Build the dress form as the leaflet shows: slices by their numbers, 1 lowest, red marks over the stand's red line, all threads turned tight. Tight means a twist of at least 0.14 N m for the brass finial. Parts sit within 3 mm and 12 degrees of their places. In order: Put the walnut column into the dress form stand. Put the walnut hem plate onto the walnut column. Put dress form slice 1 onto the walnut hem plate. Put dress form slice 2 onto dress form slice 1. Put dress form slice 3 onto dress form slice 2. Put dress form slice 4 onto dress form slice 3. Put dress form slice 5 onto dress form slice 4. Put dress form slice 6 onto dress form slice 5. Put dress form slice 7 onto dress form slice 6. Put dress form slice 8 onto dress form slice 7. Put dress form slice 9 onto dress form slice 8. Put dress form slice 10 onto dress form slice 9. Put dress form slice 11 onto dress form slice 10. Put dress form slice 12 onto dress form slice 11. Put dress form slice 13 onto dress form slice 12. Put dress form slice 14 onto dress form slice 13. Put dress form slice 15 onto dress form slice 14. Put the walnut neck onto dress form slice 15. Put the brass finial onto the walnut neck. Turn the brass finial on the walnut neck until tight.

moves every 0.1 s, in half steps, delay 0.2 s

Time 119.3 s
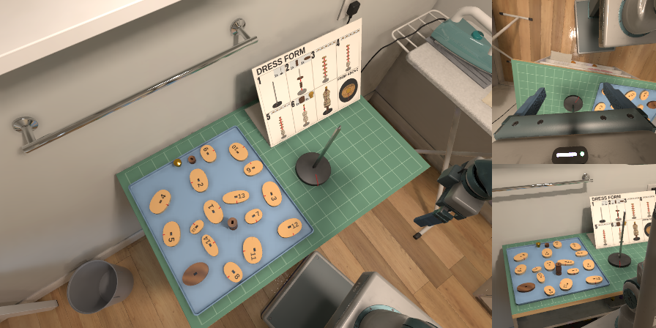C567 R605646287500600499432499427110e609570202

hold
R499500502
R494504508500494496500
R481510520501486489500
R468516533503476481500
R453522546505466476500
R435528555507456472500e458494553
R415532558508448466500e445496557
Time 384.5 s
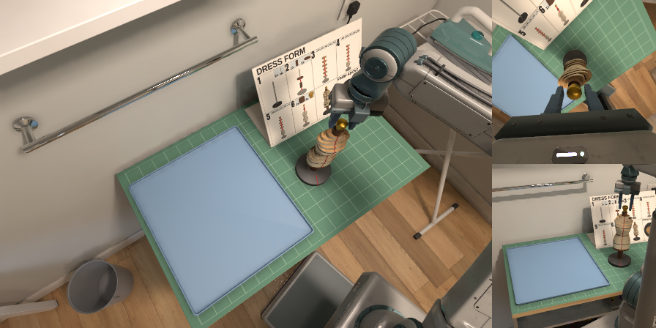C567 R562647338500600500599500514039e623600276

R498500499500458500500e510518512
R500500500
hold
hold
R500498500500500500461
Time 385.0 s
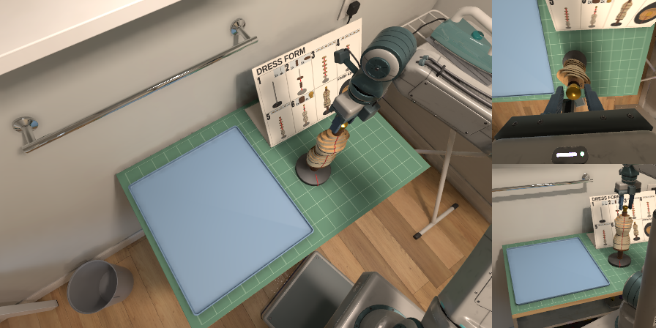C567 R562647338500600500583500555039e625603278

hold
hold
R499498502500504500500
R499498502500524500500
R500498500500548500500
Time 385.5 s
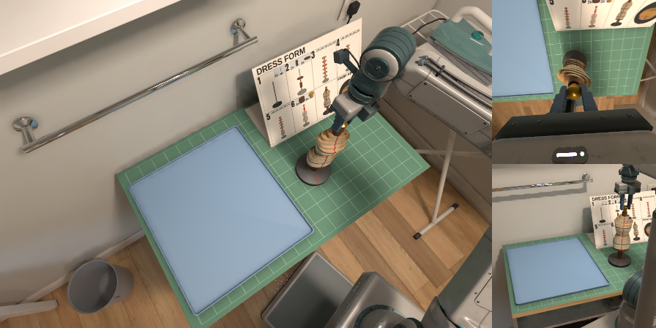C567 R562647337500600500583500555026e625603278

R500498500499578502500
R497498501499600502500
R497498501497610501500e479470479
R497498501497612501500
R497498501499612502500
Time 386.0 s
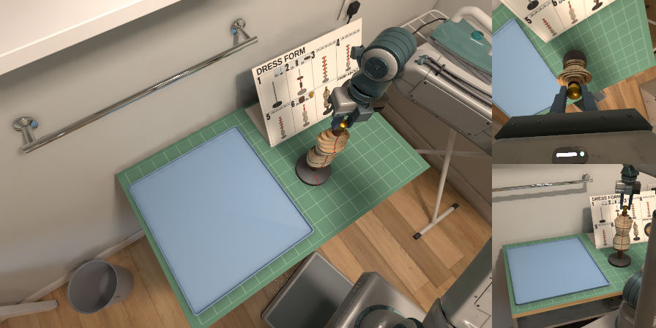C567 R562647337500600500600500505026e622598274

R497500501499612502500e476472477
R497500501497612501500
R497500501497612501500
R497500501497612501500e472476479
R497500501497610501500
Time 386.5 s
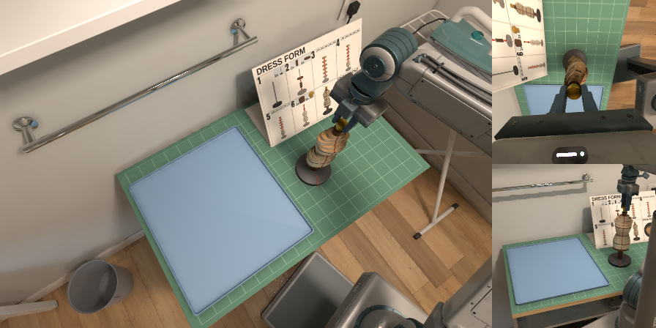C567 R562647337500600500554500416026e615590268

R497500501497610501500
R497500501498612499500e472484484
R497500501497612501500
R497500501497612501500
R496502500497612501500
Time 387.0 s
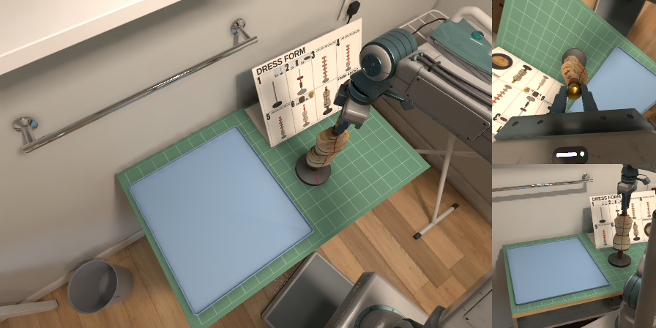C567 R562647337500600500456501410026e607584263

R497502501497612501500e478492491
R497502501496612503500
R497502501498612504500
R497502501499612502500e482494491
R497502501499612502500
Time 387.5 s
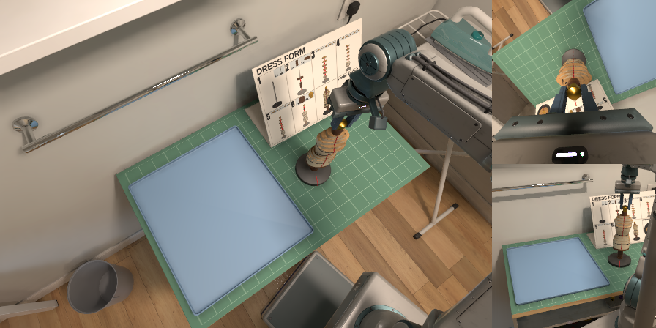C567 R562647337501600500400501493026e600581259

R496502503498612504500
R496502503499612502500
R496502503499612502500e485496495
R497502501499612502500
R497502501499612502500
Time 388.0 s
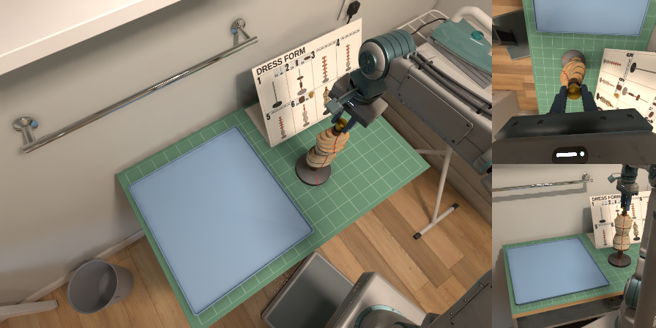C567 R562647337501600500444500583026e594579257

R497502501499610502500
R497502501499610502500e488500496
R497502501499610502500
R497502501499594502500
R496502503499572502500
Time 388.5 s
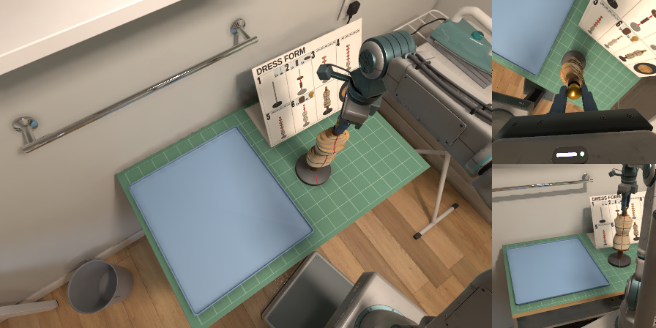C567 R562647337500600500542500591026e590578255

R497502501499540502500
R497502501499514502500
hold
hold
R497502501499498502513
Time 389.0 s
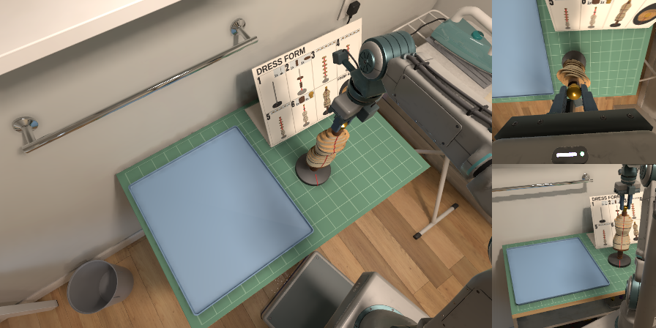C567 R562647337500600501583499555026e588578254

hold
hold
R500502500
R500502500500498500500
R500500500500486500500
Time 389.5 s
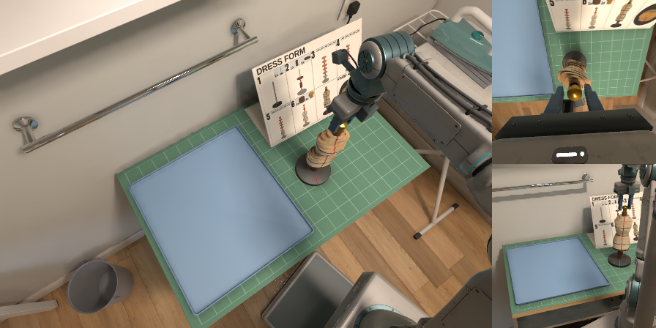C567 R562647337500600500583500555039e588578254

R500500500500468500500
R500500500500434500500
R500500500501404498500e519502507
R500500500501390498500
R503498499500386500500
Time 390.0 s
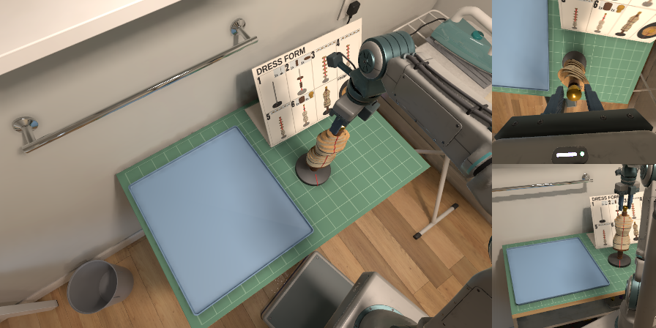C567 R561647338500600500558500581039e590578255

R500500500500386500500
R500500500502386501500
R500500500502386501500e521504506
R500498500501388498500
R500500500501388498500
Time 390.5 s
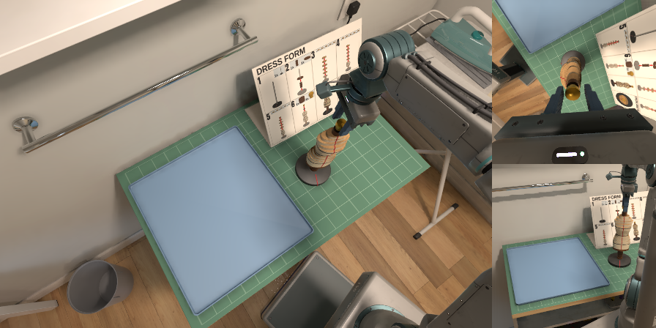C567 R562647338500600500468500595039e593579256

R498500499500386500500
R501500498500386500500e526508511
R502500501502386501500
R502498501502388501500
R498498499501388498500e525510512
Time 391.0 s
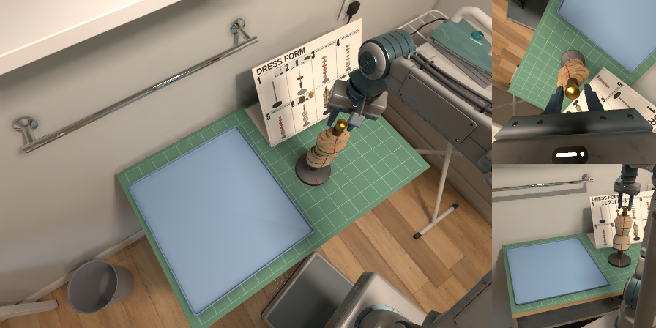C567 R562647337500600500402500519039e599580259

R498500499501386498500
R502500501502386501500
R502500501502388501500
R501500498503388499500e530518517
R500500500501386498500
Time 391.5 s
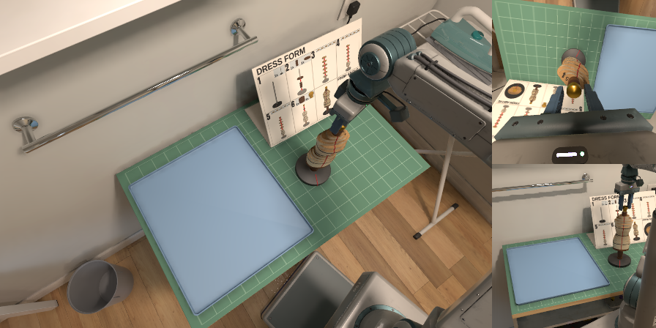C567 R562647338500600500435500424039e605583262

R500500500500386500500
R498498499502388501500e530524521
R500498500502388501500
R503500499503386499500
R500500500503386499500e530528524
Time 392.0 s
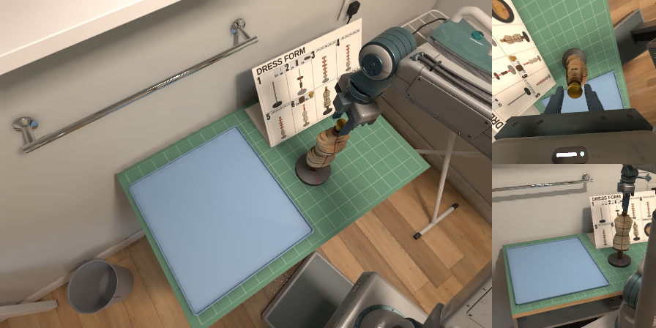C567 R561647338500600500533500406039e613588267

R500500500503388499500
R502500501500388500500
R501502498500386500500
R498500499502390501500e522536527
R500500500502406501500
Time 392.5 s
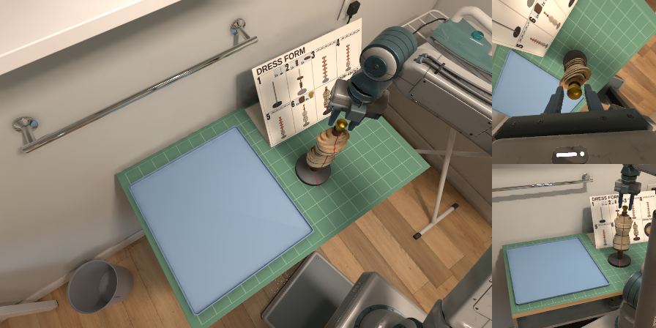C567 R562647338500600500598500482039e621596273

R500500500500426500500
R500500500500458500500
R498500499
hold
hold
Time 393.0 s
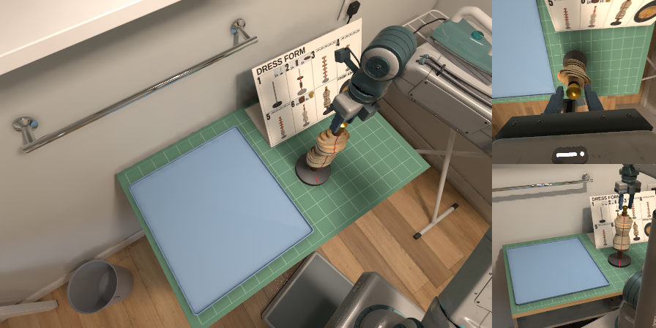C567 R562647338500600500584500555039e624603278

R500502500500500500461
hold
hold
R500500500500504500500
R500500500500524500500
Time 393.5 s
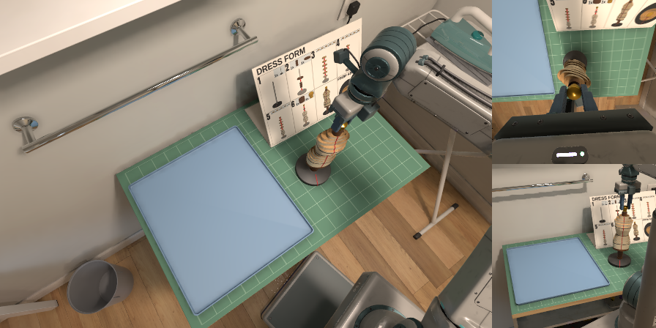C567 R561647338500600500583500556026e625603278

R500500500500548500500
R500500500498578499500e487480485
R498502499498600499500
R498502499498608499500
R498502499497610501500
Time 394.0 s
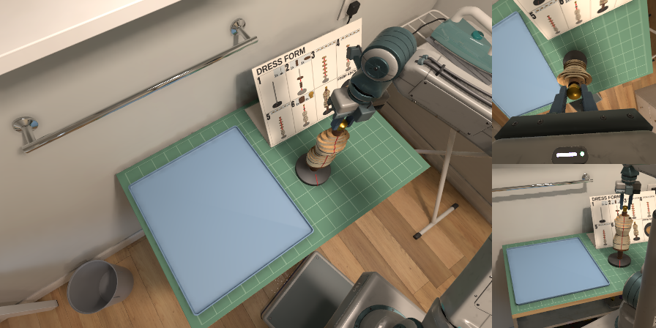C567 R562647338500600500599500514026e623600276

R498502499497612501500e478472478
R498502499497612501500
R497502501497612501500
R496502500497612501500e471476481
R496502500497612501500
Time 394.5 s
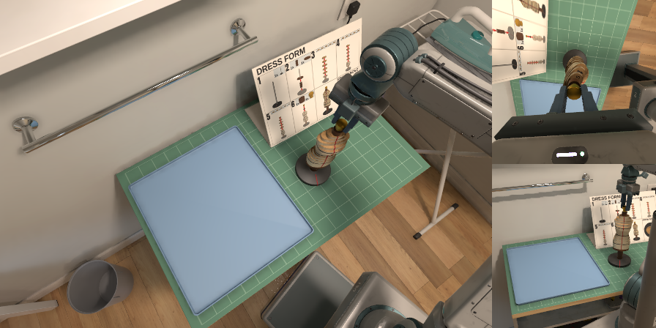C567 R562647337500600500563500422026e617591269

R497502501497612501500
R496502500497612501500e471482486
R497502501497610501500
R497502501497610501500
R496504500497612501500
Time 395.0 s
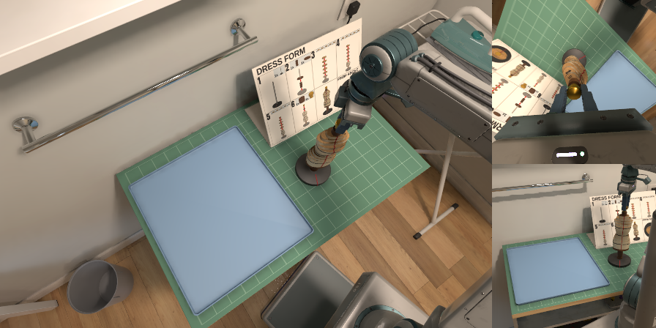C567 R562647337500600500465500406026e609585263

R496504503497612501500e477492493
R496504503497612501500
R496504503496612503500
R497504501499612502500
R496504503499612502500e483496494
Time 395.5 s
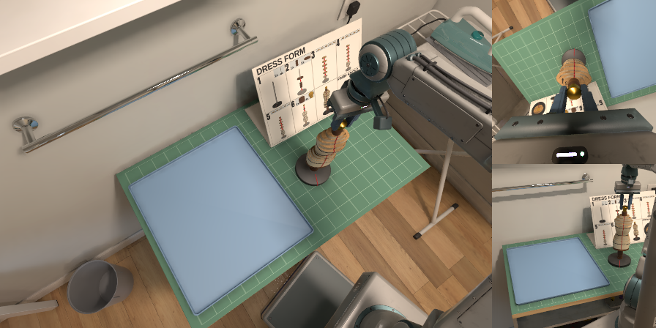C567 R562647337501600500401501483026e601581259

R496504503499612502500
R496504503498610504500
R496504503499610502500
R498504504499612502500e486496497
R498504504499612502500
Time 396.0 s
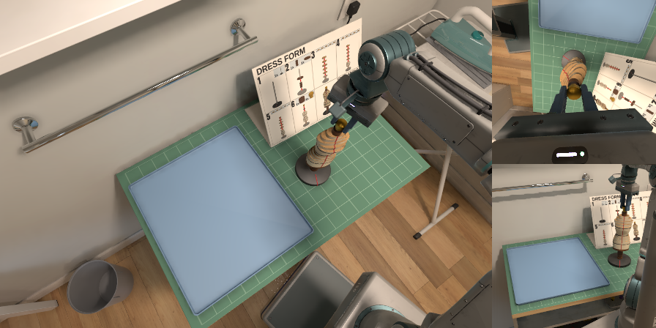C567 R562647337501600500435500576026e595579257

R498504504499612502500
R498504504499612502500
R499504502499612502500e488500496
R497506501499608502500
R497504501499592502500
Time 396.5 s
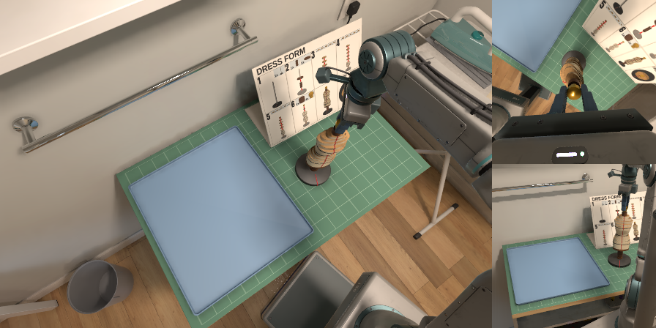C567 R562647337500600500533500594026e591578255

R497504501497572501500
R497504501497542501500
hold
hold
hold
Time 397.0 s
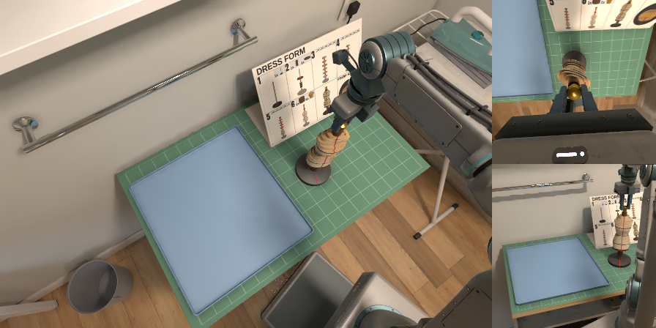C567 R562647337500600500584500555026e588578254

R497504501500498500513
hold
hold
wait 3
R500500500500492500500
R500500500500478500500
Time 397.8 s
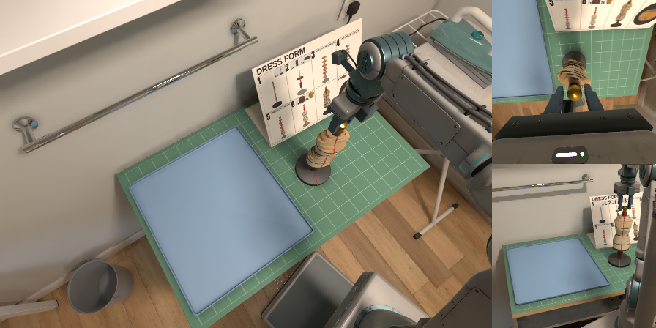C567 R561647337500600500583500555039e588578254

R500500500500452500500
R502500501500418500500e517502506
R500500500500394500500
R500500500500388500500
R498500499500386500500
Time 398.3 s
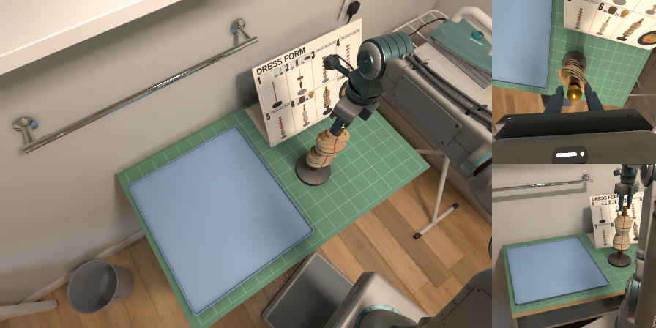C567 R561647337500600500559500581039e589578255

R500500500502386501500e520504505
R503500499502386501500
R501500498501386498500
R498500499501386498500e520504510
R500500500500388500500
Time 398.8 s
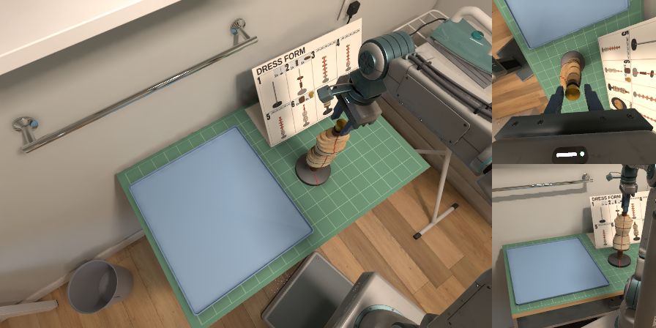C567 R562647337499600500459500591039e594579256

R504498502502388501500
R500498500502386501500e522508509
R498500499501386498500
R502500501501388498500
R500500500502388501500e527512513
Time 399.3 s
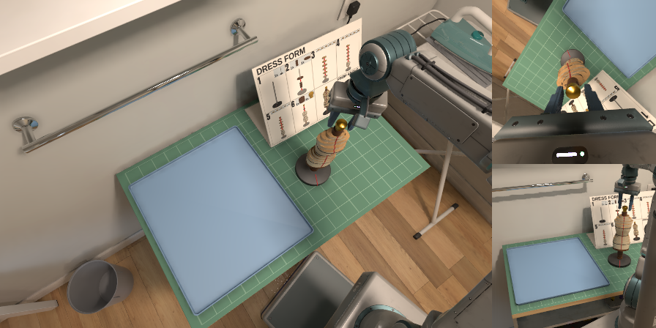C567 R561647337500600500400500509039e599580259

R499498497502386501500
R503500499501386498500
R500500500501386498500e529516519
R500500500502388501500
R502500501502388501500
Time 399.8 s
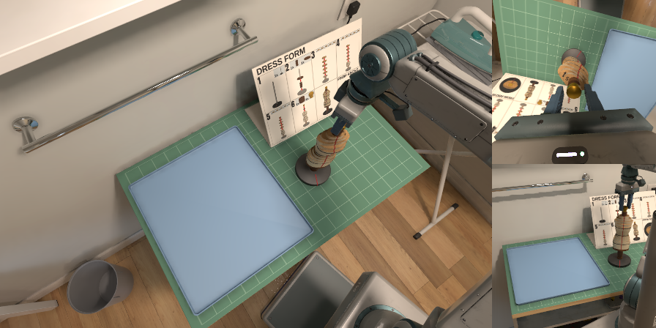C567 R562647337500600500443500418039e606583262

R500500500503386499500e530524521
R498500499501386498500
R502500501500388500500
R500498500502388501500
R500500500502388501500e530530524
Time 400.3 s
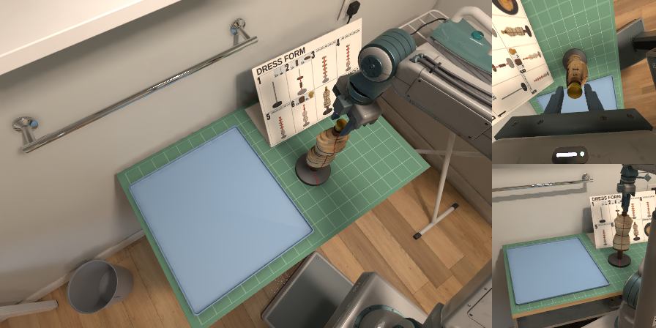C567 R562647337500600500543500410039e614589267

R501500498503386499500
R500500500503386499500
R500500500502386501500e524538528
R500500500500398500500
R502502501500416500500
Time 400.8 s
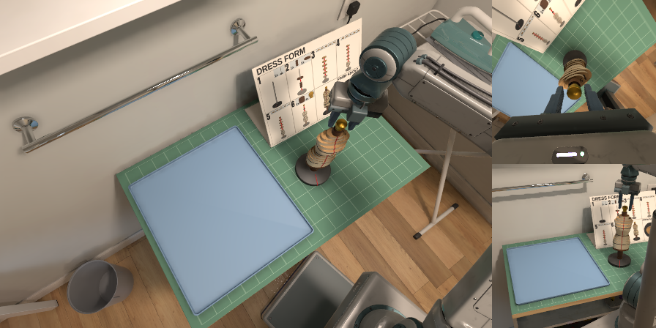C567 R562647337500600500600500493039e621596273

R498500499501442498500
R499500497500474500500
R500500500500494500500
hold
hold
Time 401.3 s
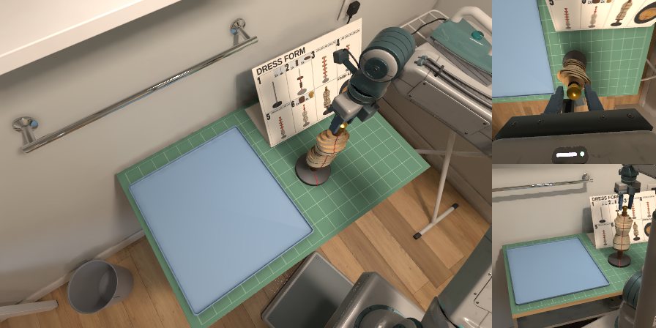C567 R561647337500600500583500555039e624603278

R500500500500500500461
hold
hold
R500500500
hold
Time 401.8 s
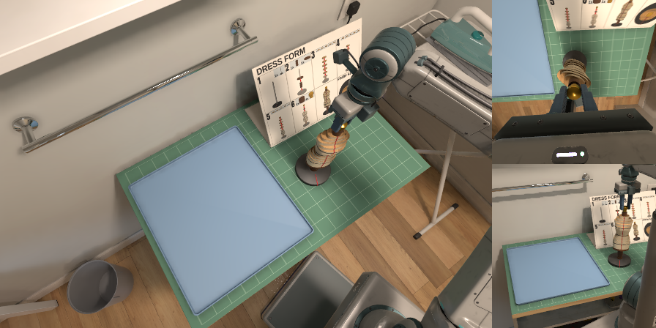C567 R561647337500600500583500556026e624603278

hold
R500500500500514500500
R500500500500536500500e498494495
R500500500500562500500
R500500500497588501500
R500500500497606501500
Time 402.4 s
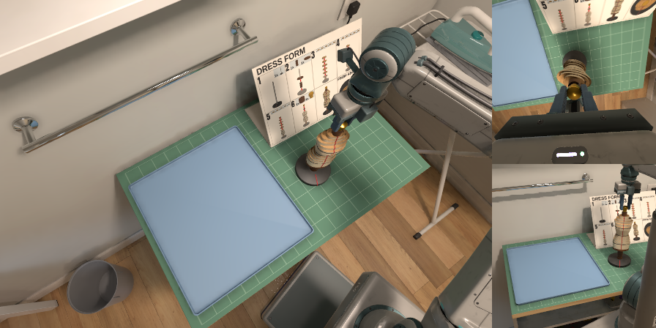C567 R562647337500600500592500540026e624602277

R498500499497612501500e480468477
R498500499497612501500
R497500501497612501500
R497502501498612499500
R497502501500612500500e474476480
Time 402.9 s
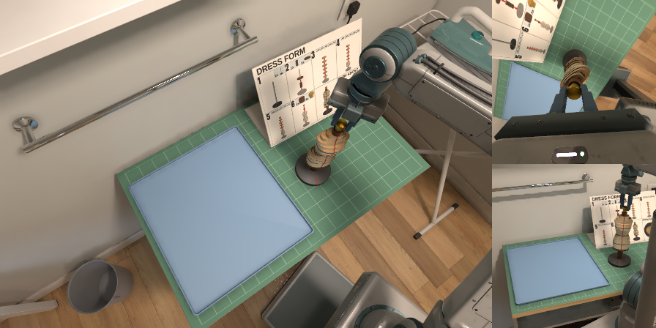C567 R562647337500600500584500445026e619593271

R497502501499612502500
R497502501497610501500
R496502503497610501500
R496502503497612501500e471484486
R497502501497612501500
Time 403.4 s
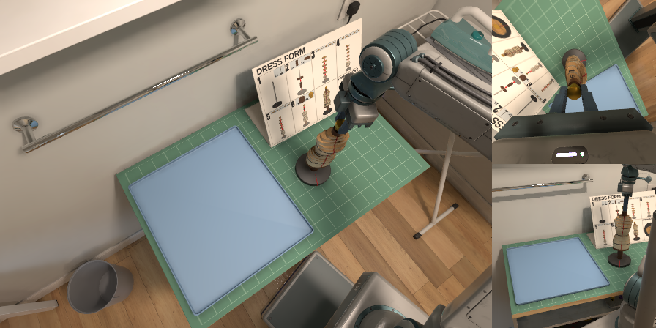C567 R562647337500600500496500400026e611586265

R497502501497612501500
R497502501497612501500e476488490
R497504501497612501500
R497504501497612501500
R497504501497612501500
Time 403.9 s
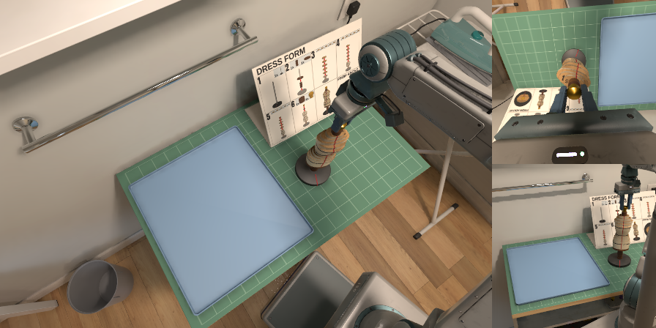C567 R562647337501600501411501454026e603582260

R496504503499610502500e483496494
R496504503499610502500
R496504503498612504500
R496504503499612502500
R498504504499612502500e487496496
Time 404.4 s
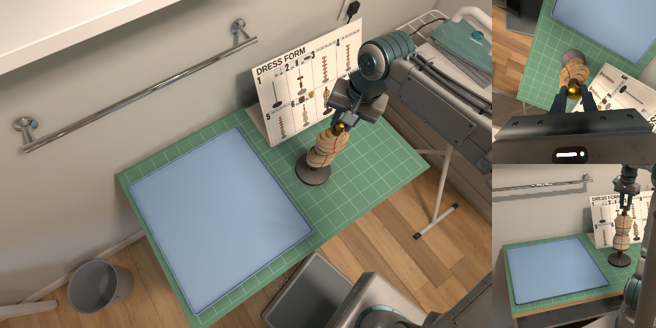C567 R562647337501600500415501553026e597580258

R498504504499612502500
R498504504499612502500
R499504502500612500500
R499504502499612502500
R499504502499610502500e490500497
